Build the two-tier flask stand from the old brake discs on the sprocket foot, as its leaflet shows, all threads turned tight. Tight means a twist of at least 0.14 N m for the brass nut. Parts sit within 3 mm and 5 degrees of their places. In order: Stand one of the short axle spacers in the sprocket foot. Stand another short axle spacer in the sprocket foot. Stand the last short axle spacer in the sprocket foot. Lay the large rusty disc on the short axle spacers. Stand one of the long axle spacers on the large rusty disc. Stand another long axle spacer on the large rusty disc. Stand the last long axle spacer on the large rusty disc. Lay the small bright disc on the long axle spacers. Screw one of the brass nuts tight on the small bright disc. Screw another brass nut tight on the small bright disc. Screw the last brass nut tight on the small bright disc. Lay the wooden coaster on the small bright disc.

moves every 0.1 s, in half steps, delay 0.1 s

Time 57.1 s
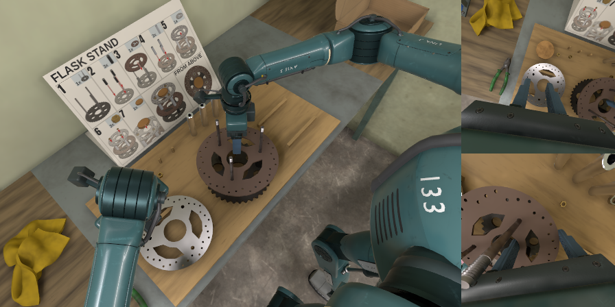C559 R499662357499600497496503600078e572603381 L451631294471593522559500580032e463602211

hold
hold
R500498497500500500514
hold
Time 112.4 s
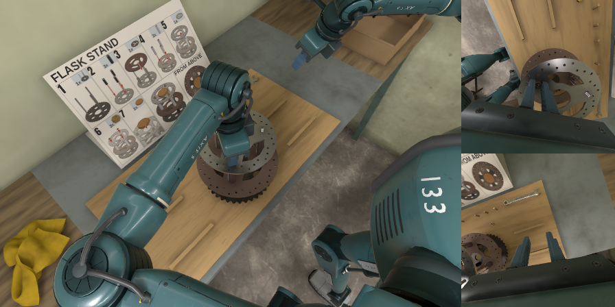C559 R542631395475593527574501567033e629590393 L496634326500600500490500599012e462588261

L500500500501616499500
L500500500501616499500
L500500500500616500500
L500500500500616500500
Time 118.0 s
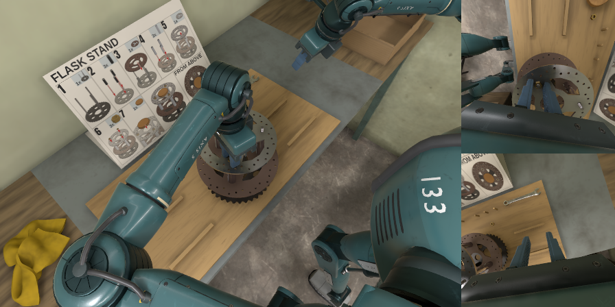C559 R542631395475593527574501567033e629590393 L496634326500600500441500581021e462588260

hold
L500500500500548500479
L500500500500594500500
L500500500500614500500
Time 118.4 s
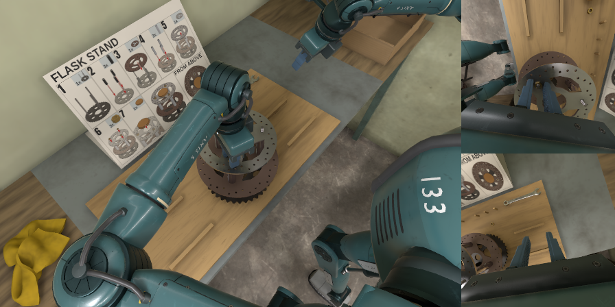C559 R542631395475593527574501567033e629590393 L496634326500600500470500595014e462587260

L500500500501616499500
L500500500501616499500
L500500500500616500500
L500500500500616500500
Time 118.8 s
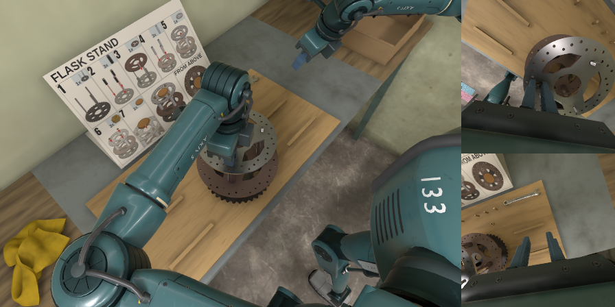C559 R542631395475593527574501567033e629590393 L496634326500600500550500586012e462587260

L500500500501616499500
L500500500501614499500
L500500500499614499500
L500500500499616499500
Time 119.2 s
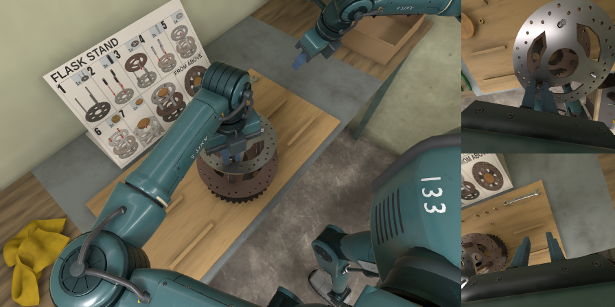C559 R542631395475593527574501567033e629590393 L496634326500600500598500521012e462586260

L500500500500616497500
L500500500501616499500
L500500500501616499500
L500500500500616497500
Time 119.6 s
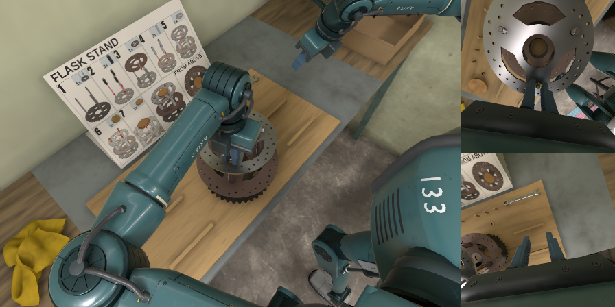C559 R542631395475593527574501567033e629590393 L496634326500600500581500442012e462586260

L500500500499616499500
L500500500500614500500
L500500500501614499500
L500500500499616499500
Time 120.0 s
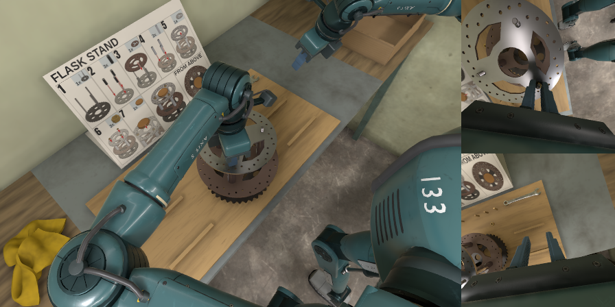C559 R542631395475593527574501567033e629590393 L496634326500600500512500401012e462585260

L500500500499616499500
L500500500501616499500
L500500500501616499500
L500500500499616499500
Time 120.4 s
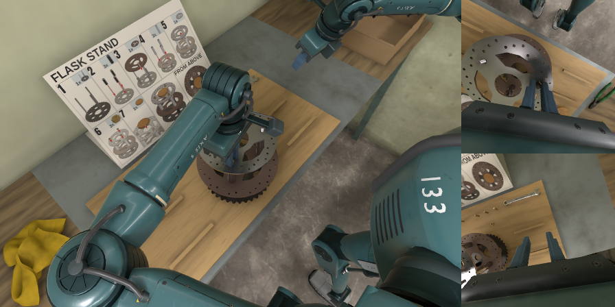C559 R542631395475593527574501567033e629590393 L496634326500600500434500425012e462585260

L500500500499616499500
L500500500500616500500
L500500500501608499500
L500500500501568499500
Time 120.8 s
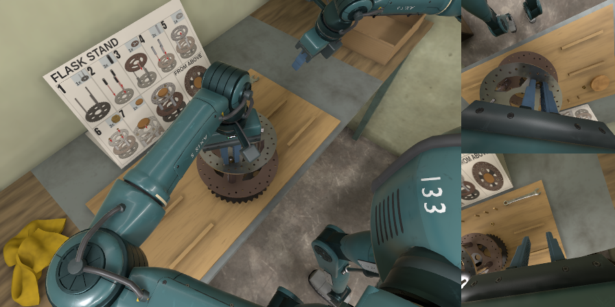C559 R542631395475593527574501567033e629590393 L496634326500600500400500496012e462585260

L500500500500526500500
hold
hold
L500500500500454500510e500496500
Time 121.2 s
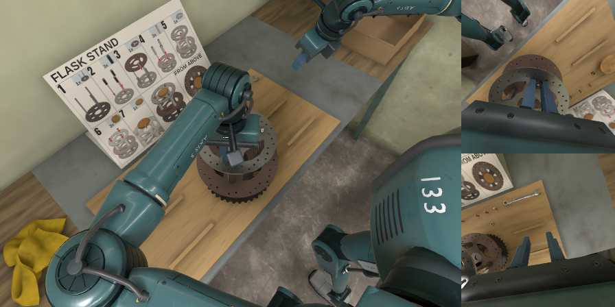C559 R542631395475593527574501567033e629590393 L496634326500600500400500508012e462585260

L500500500500408500509
L500500500500386500500
L500502500499384501500
L500500500499384501500
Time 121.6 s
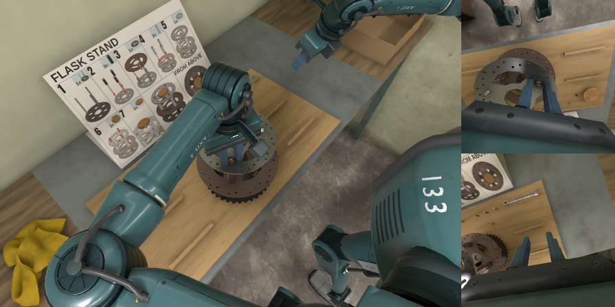C559 R542631395475593527574501567033e629590393 L496634326500600500420500439021e462585260

L500500500500386500500
L500500500500386500500
L500500500500384500500e499494499
L500500500499384501500
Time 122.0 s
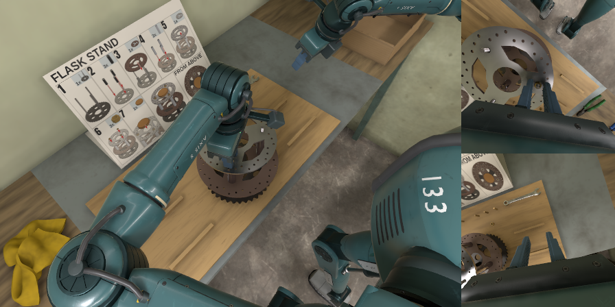C559 R542631395475593527574501567033e629590393 L496634326500600500491500400021e462585260

L500500500499384501500
L500500500500384500500
L500500500501384501500
L500500500500386503500
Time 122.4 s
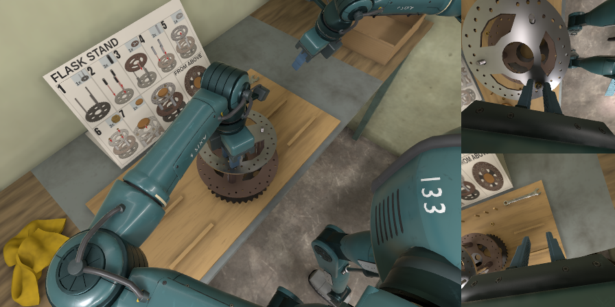C559 R542631395475593527574501567033e629590393 L496634326500600500568500427021e462585260

L500500500499386501500
L500500500500384500500
L500500500500384500500
L500500500499384501500
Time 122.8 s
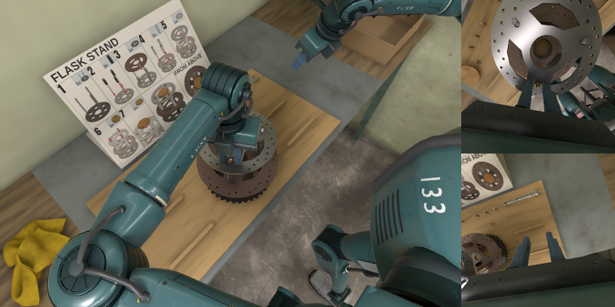C559 R542631395475593527574501567033e629590393 L496634326500600500600500500021e462586260

L500500500499384501500
L500500500499384501500
L500500500501386501500
L500500500501386501500
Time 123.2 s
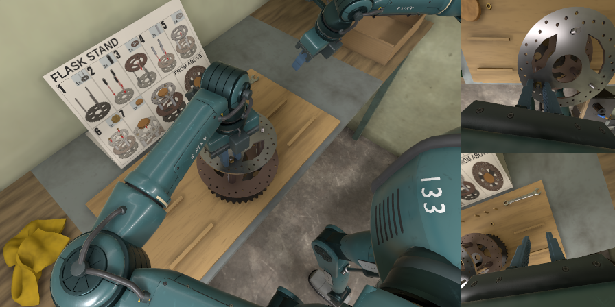C559 R542631395475593527574501567033e629590393 L496634326500600500567500574021e462587260

L501500499499384501500
L500500500499384501500
L500500500500384500500
L500500500500384500500e500496500
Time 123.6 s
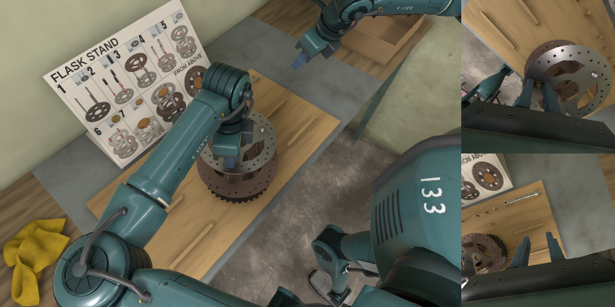C559 R542631395475593527574501567033e629590393 L496634326500600500490500600021e462588260

L500500500500392500500
L500500500499432501500
L500500500500474500500
L500500500500496500500
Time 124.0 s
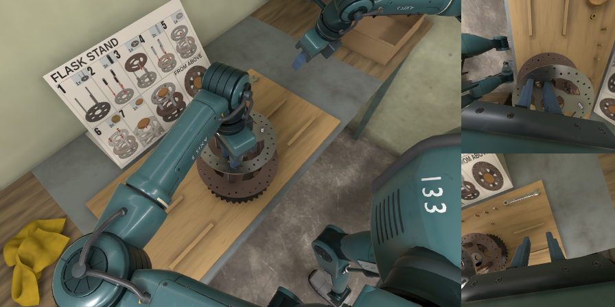C559 R542631395475593527574501567033e629590393 L496634326500600500442500582021e462587260

hold
L500500500500508500479
L500500500500546500500
L500500500500588500500
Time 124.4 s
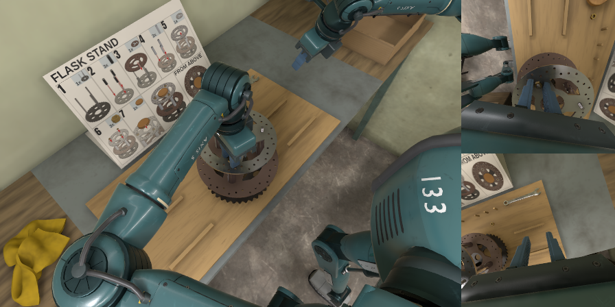C559 R542631395475593527574501567033e629590393 L496634326500600500453500588013e462587260

L500502500500610500500
L500502500499616499500
L500502500500616497500
L500500500501616499500
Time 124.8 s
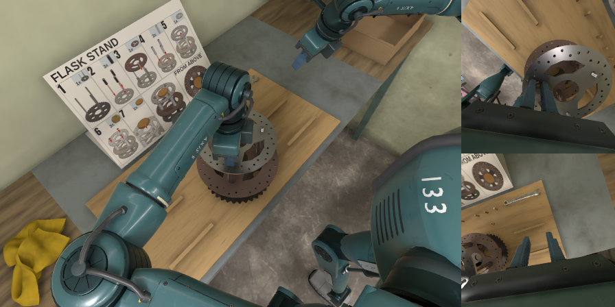C559 R542631395475593527574501567033e629590393 L496634326500600500532500595012e462587260

L500500500501616499500
L500500500501616499500
L500500500501614499500
L500500500500614497500
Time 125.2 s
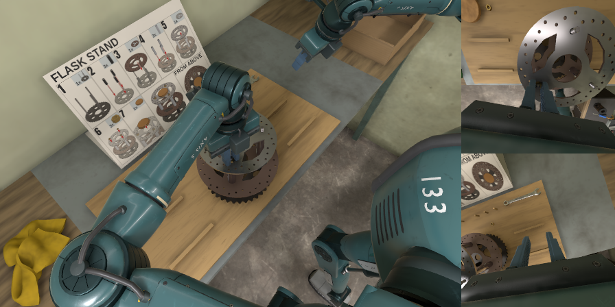C559 R542631395475593527574501567033e629590393 L496634326500600500591500540012e462586260

L500502500500616497500
L500502500501616499500
L500502500501616499500
L500502500500614500500
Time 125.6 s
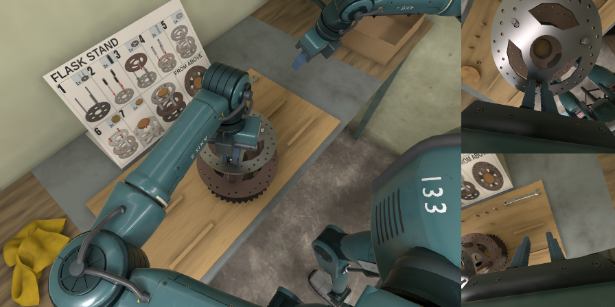C559 R542631395475593527574501567033e629590393 L496634326500600500591500459012e462586260

L500502500499614499500
L500502500499616499500
L500502500500616497500
L500500500500616497500
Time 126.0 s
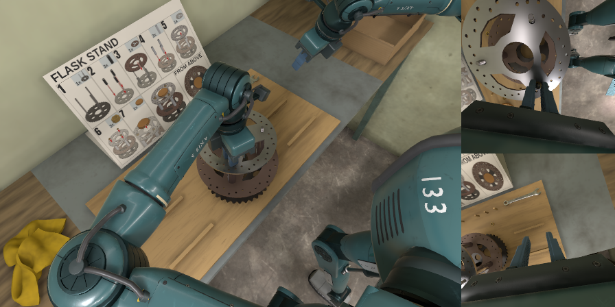C559 R542631395475593527574501567033e629590393 L496634326500600500532500405012e462585260

L500500500499616499500
L500500500500616500500
L500500500500614500500
L500500500500614497500
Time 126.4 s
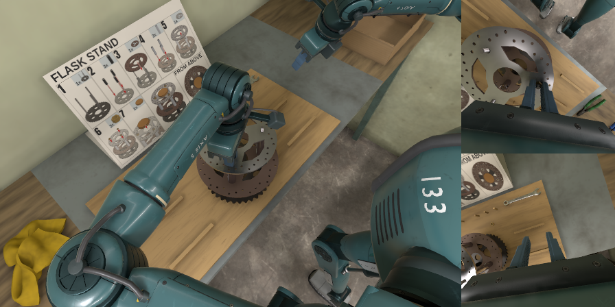C559 R542631395475593527574501567033e629590393 L496634326500600500451500413012e462585260

L500502500500616497500
L500502500500616500500
L500502500500616500500
L500502500500608500500
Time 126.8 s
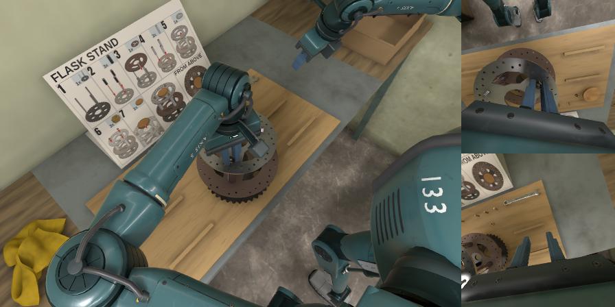C559 R542631395475593527574501567033e629590393 L496635326500600500403500477012e462585260

L500500500500568500500
L500500500500526500500
hold
hold
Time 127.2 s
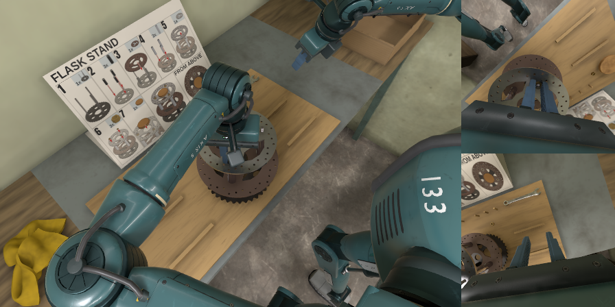C559 R542631395475593527574501567033e629590393 L496635326500600500400500508012e462584260

L500500500500454500510
L500500500500408500509
L500500500500386500500
L500500500500384500500e500498500
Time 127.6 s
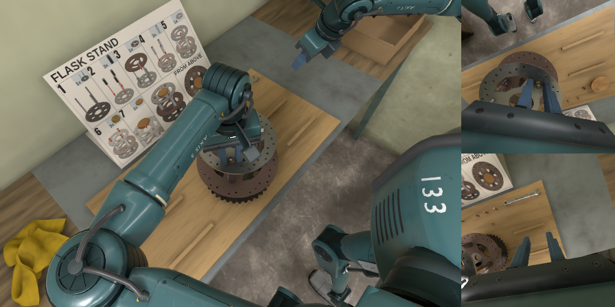C559 R542631395475593527574501567033e629590393 L496635326500600500410500457021e462585260

L500500500500384500500
L500500500499384501500
L500500500499386501500
L500500500500386500500
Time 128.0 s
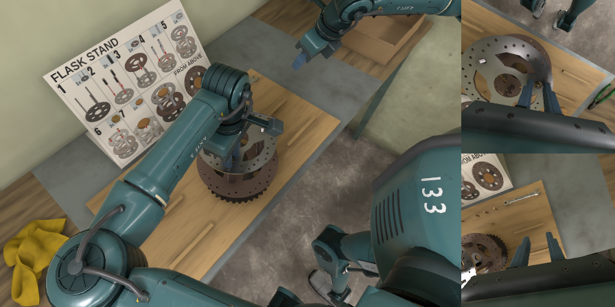C559 R542631395475593527574501567033e629590393 L496635326500600500471500404021e462585260

L500500500501384501500
L500500500499384501500
L500500500499384501500
L500500500500384500500
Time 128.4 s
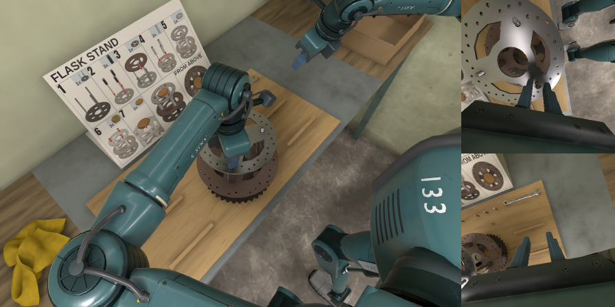C559 R542631395475593527574501567033e629590393 L496635326500600500552500414021e462586260

L500500500501384501500e500496500
L500502500499386501500
L500500500499386501500
L500500500500384500500
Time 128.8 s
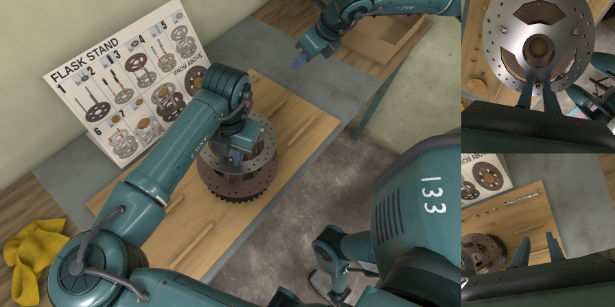C559 R542631395475593527574501567033e629590393 L496635326500600500598500480021e462586260

L500500500501384501500
L500500500499384501500
L500500500499386501500
L500500500499384501500
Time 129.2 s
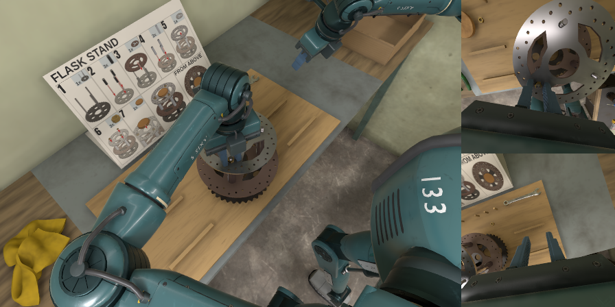C559 R542631395475593527574501567033e629590393 L496635326500600500581500559021e462587260

L500500500500384500500
L500500500500384500500
L500500500499386501500
L500500500499386501500e499496499
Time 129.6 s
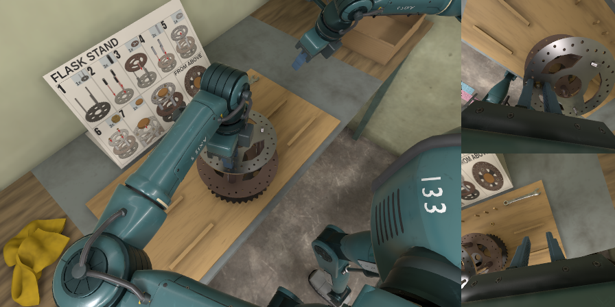C559 R542631395475593527574501567033e629590393 L496635326500600500511500599021e462588260

L500500500499384501500
L500500500499392501500
L500500500500430500500
hold
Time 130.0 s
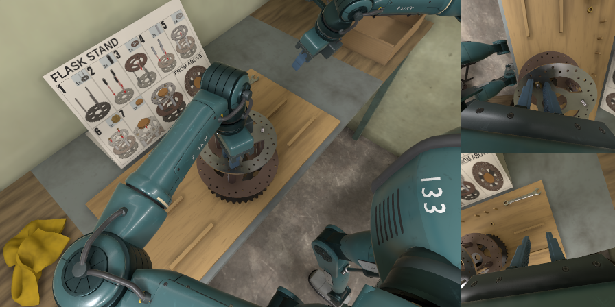C559 R542631395475593527574501567033e629590393 L496635326500600500443500582021e462588260

L500500500500496500500
hold
L500500500500508500479
L500500500500546500500
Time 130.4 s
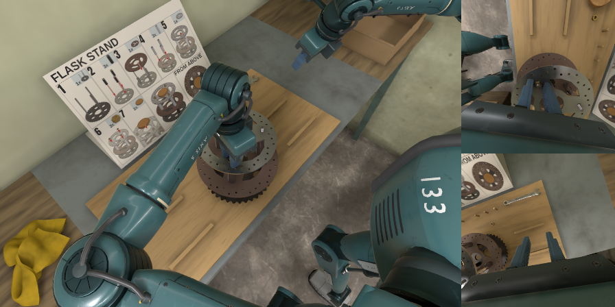C559 R542631395475593527574501567033e629590393 L496635326500600500443500582018e462588260

L500500500500588500500
L500500500500610500500
L500500500501616499500
L500500500501616499500
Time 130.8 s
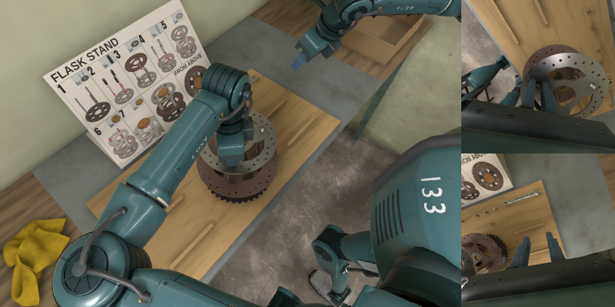C559 R542631395475593527574501567033e629590393 L496635326500600500511500599012e462587260

L500500500501616499500
L500500500500616500500
L500500500501616499500
L500500500501614499500
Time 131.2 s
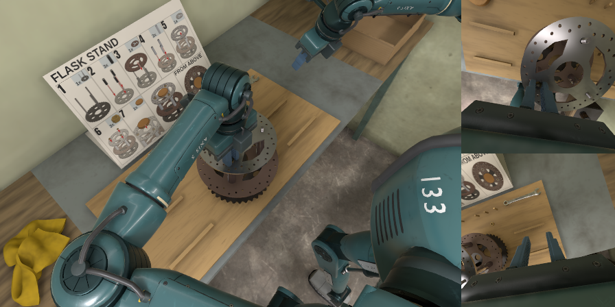C559 R542631395475593527574501567033e629590393 L496635326500600500581500558012e462587260

L500500500501614499500
L500500500499616499500
L500500500499616499500
L500500500500614497500
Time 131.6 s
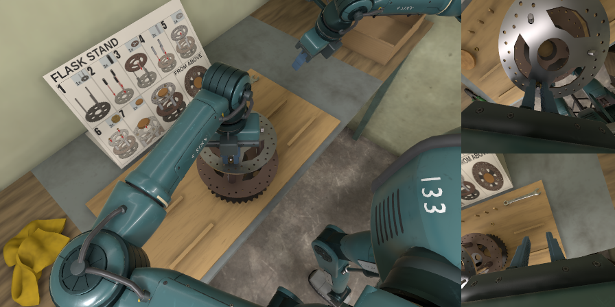C559 R542631395475593527574501567033e629590393 L496635326500600500598500480012e462586261

L500500500500614497500
L500500500500616497500
L500500500501616499500
L500500500501616499500
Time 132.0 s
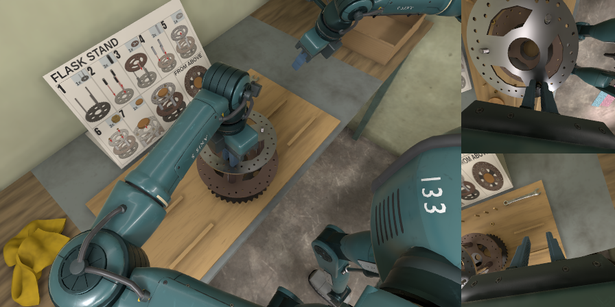C559 R542631395475593527574501567033e629590393 L496635326500600500551500414012e462586260

L500500500500616497500
L500500500499614499500
L500500500500614500500
L500500500500616500500
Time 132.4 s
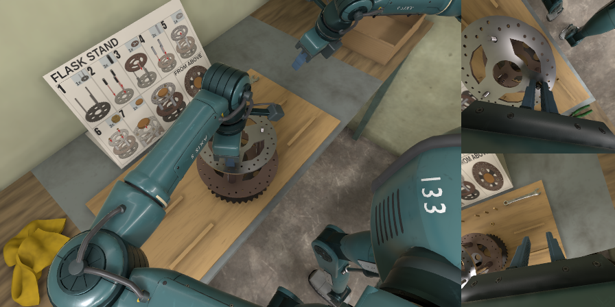C559 R542631395475593527574501567033e629590393 L496635326500600500471500404012e462585260

L500500500500616497500
L500500500500616497500
L500500500500616500500
L500500500500616500500
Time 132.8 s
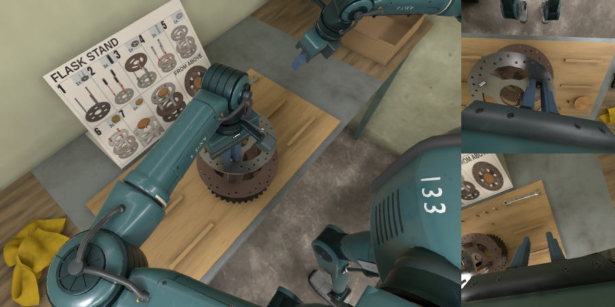C559 R542631395475593527574501567033e629590393 L496635326500600500410500457012e462585260

L500500500501608499500
L500500500500568500500
L500500500500526500500
hold
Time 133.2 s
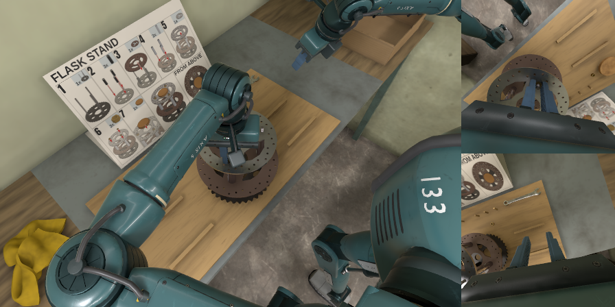C559 R542631395475593527574501567033e629590393 L496635326500600500400500507012e462585260

hold
L500500500500456500510
L500500500500412500509e500498500
L500500500500392500500
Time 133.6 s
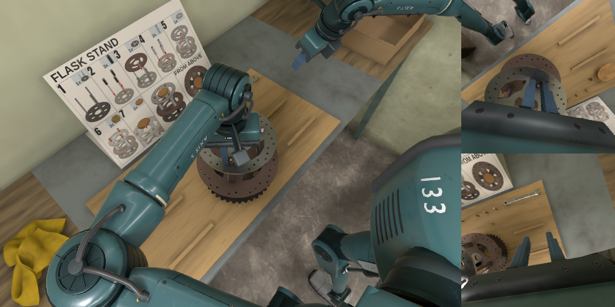C559 R542631395475593527574501567033e629590393 L496635326500600500403500477021e462585260

L500500500500390500500
L500500500500390500500
L500500500499390501500
L500500500499390501500
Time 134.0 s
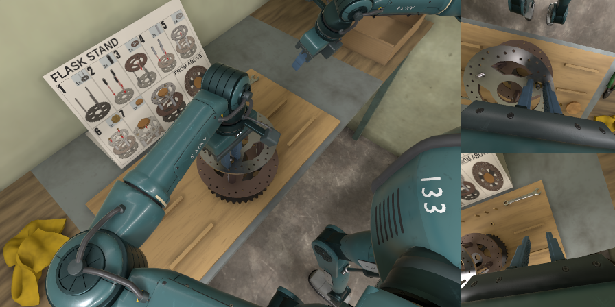C559 R542631395475593527574501567033e629590393 L496635326500600500448500415021e462585260

L500500500500390500500
L500500500500390500500e500496500
L500500500500390500500
L500500500500390503500
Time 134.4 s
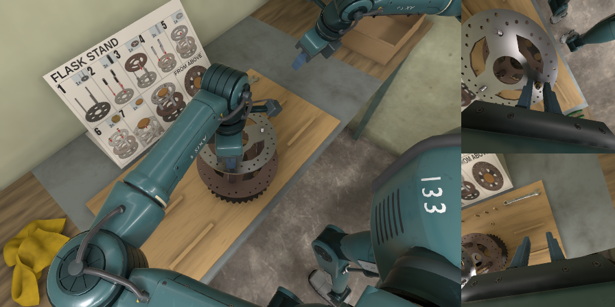C559 R542631395475593527574501567033e629590393 L496635326500600500524500403021e462585260

L500500500499390501500
L500500500499390501500
L500500500500390500500
L500500500501390501500
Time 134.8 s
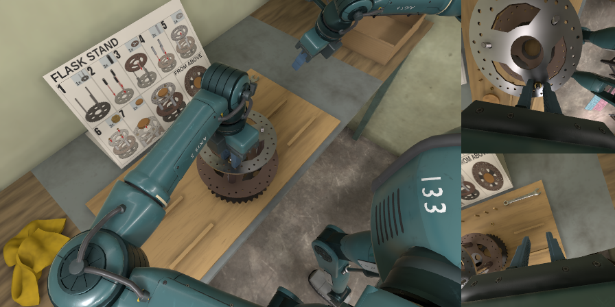C559 R542631395475593527574501567033e629590393 L496635326500600500586500449021e462586260

L500500500500390503500
L500500500499390501500
L500500500500390500500
L500500500500390500500
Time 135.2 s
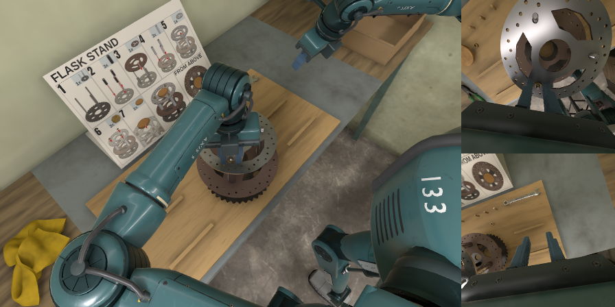C559 R542631395475593527574501567033e629590393 L496635326500600500597500526021e462587260

L501500499499390501500
L500500500499390501500e499496499
L500500500499398501500
L500500500500434500500
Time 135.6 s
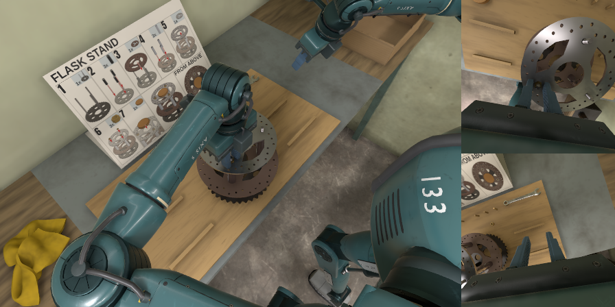C559 R542631395475593527574501567033e629590393 L496635326500600500551500586021e462587260

L500500500500474500500
L500500500
hold
L500500500500508500479
